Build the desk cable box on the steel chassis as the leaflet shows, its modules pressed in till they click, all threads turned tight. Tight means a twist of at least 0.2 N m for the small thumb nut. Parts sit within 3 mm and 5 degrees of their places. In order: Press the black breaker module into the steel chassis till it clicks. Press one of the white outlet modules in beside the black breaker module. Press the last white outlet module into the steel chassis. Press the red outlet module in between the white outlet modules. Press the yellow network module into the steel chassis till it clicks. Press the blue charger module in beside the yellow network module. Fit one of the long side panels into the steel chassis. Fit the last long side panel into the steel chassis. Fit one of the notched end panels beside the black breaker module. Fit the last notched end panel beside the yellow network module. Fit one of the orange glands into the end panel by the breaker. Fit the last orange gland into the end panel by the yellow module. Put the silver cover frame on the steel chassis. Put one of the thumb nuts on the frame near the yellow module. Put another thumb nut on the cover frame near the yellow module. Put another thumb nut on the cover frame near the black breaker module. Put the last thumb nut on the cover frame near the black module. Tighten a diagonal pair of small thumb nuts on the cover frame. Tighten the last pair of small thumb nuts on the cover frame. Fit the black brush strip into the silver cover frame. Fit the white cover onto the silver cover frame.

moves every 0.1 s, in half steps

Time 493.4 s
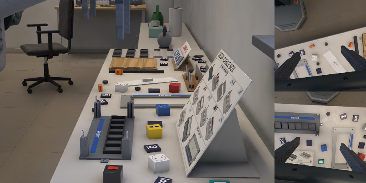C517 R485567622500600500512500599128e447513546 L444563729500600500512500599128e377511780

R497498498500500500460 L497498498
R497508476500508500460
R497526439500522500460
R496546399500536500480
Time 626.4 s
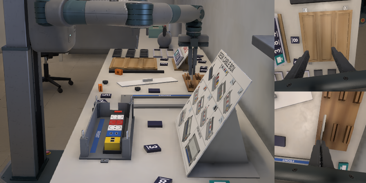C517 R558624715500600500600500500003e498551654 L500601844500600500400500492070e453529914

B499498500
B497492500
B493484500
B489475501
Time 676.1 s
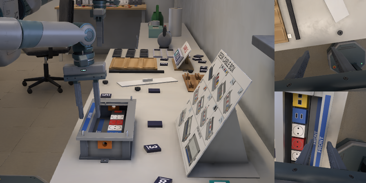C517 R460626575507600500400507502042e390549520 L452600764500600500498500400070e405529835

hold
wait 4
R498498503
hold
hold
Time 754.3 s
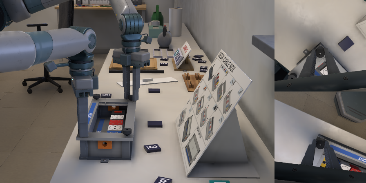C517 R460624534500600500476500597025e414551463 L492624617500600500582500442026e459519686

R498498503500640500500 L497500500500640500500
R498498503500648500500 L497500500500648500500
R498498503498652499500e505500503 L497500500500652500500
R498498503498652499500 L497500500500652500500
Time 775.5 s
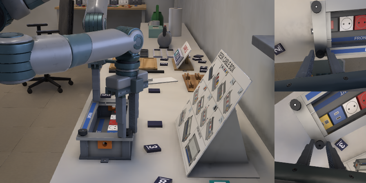C517 R491623533500600500554500584037e429555475 L461624618500600500516500401037e454507687

R497498500500352500500 L496498502500350500500e486462465
R497498500500386500500 L499498502500386500500
R499498502500430500463 L499498502500430500463
L499498502500470500500
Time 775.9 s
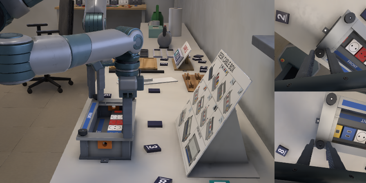C517 R491623533500600500490500600036e429556475 L461624618500600500574500433026e451502683

hold
hold
R499498502500504500500 L499498502500502500500
R499498502498538499500 L499498502500538500500
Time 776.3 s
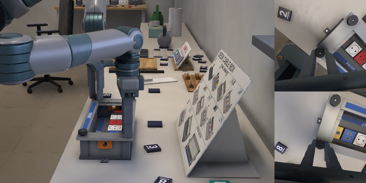C517 R491623533500600500486500599026e429556475 L461624618500600500577500436026e451501682

R499498502498580499500e503496502 L499498502500582500500
R499498502498618499500 L499498502500622500500
R498498503500636500500 L499498502500640500500e518542530
R498498503500644500500 L499498502500648500500
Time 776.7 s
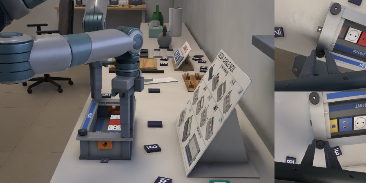C517 R491623533500600500537500593026e429555475 L461624618500600500534500406026e453506686

R498498503500646500500 L499500502500650500500
R498498503500648500500 L499500502500650500500e514538522
R498498503500648500500 L499500502500650500500
R499498504500646500500 L499500502500652500500
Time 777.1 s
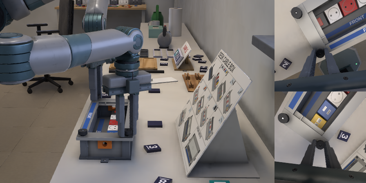C517 R491624533500600500593500538026e429556475 L461624618500600500455500411026e455512690

R499498504500646500500 L499500502500652500500e511536515
R499498504500646500500 L499500502500652500500
R499498504500648500500e505498503 L499500502500650500500e507526510
R499498504500648500500 L499500502500650500500
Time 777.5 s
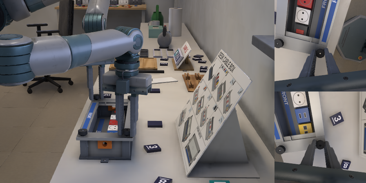C517 R491624533500600500592500460026e429556475 L461624618500600500404500473026e457517693

R499498504500648500500 L497500500500650500500
R500498503500648500500 L497500500500652500500
R500498503498648499500 L497500500500652500500e507528510
R500498503500648497500 L497500500500652500500
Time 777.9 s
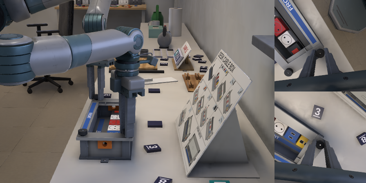C517 R491624533499600500534500406026e429556475 L461624618500600500415500553026e458521695

R500498503500646497500 L497500500500652500500
R500498503500646497500e502498501 L497500500500650500500
R500498503498646499500 L497500500500650500500e505524506
R500498503500648500500 L497500500500650500500
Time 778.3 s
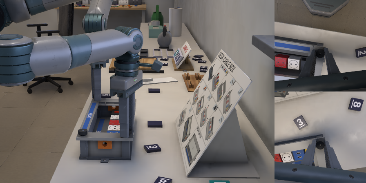C517 R491624533500600500466500406026e429556475 L461624618500600500471500596026e458525697

R500498503500648500500 L497500500501652498500
R500498503498648499500 L497500500501652498500e505520503
R500498503498648499500 L496500502500652500500
R500498503498648499500 L496500502502652501500
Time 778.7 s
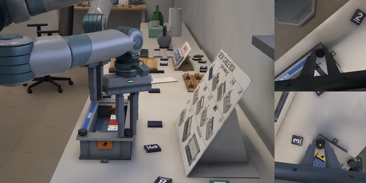C517 R491624533500600500405500470026e429556475 L461624618500600500560500580026e459528698

R500498503500644500500 L498500503502648501500e503516502
R499498502500610500500 L498500503500614500500
R499498502500568500500 L498500503500568500500
hold
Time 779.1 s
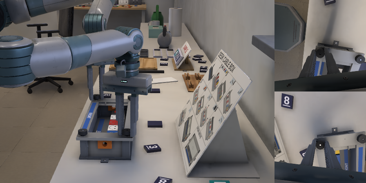C517 R491624533500600500406500533026e429557475 L461624618500600500597500526026e459530698

hold
hold
hold
R499498502500500500511 L498500503500500500511
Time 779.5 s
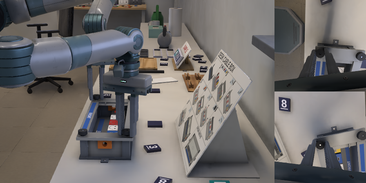C517 R491624533500600500407500538026e429557475 L461624618500600500598500522026e459530698

hold
hold
hold
R499498502500482500500 L497498500501484498500
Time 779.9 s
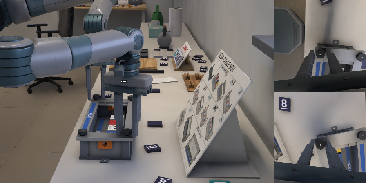C517 R491624533500600500407500538037e429557475 L461624618500600500598500522037e459530699

R499498502500440500500 L497498500500440500500
R499498502500396500500e503496502 L499498502500398500500e499492494
R499498502500366500500 L499498502500366500500
R498496503500354500500 L499498502498354499500
